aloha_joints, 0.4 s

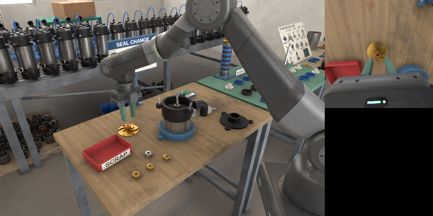R joints 18 55 58 0 66 19, 648 -254 69, 0 0 -100, -59 -81 -1, 34. Torso joints 376. Camera 400 492 534, 13 -86 -49, -99 -15 -1
[0.307, 0.962, 1.017, 0.005, 1.158, 0.324, 0.31, 0.376]

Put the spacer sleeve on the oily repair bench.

[0.346, 0.757, 1.126, 0.004, 1.258, 0.222, 0.31, 0.376]
